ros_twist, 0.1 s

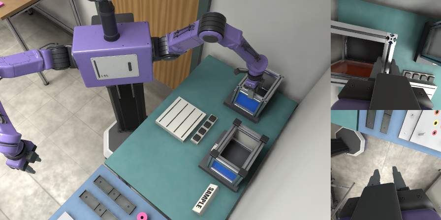R 531 -328 297, 0 0 -100, 95 -32 0, 38. L 226 661 173, 15 15 -98, 70 -71 0, 24. Base. Camera 937 111 1239, -53 8 -84, 13 99 1

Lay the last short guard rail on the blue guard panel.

right_twist: {linear: {x: 0.000, y: 0.000, z: 0.000}, angular: {x: 0.00, y: 0.00, z: 0.00}}
right_gripper: {position: 0.038}
left_twist: {linear: {x: 0.000, y: 0.000, z: 0.000}, angular: {x: 0.00, y: 0.00, z: 0.00}}
left_gripper: {position: 0.038}
cmd_vel: {linear: {x: 0.000, y: 0.000}, angular: {z: 0.00}}
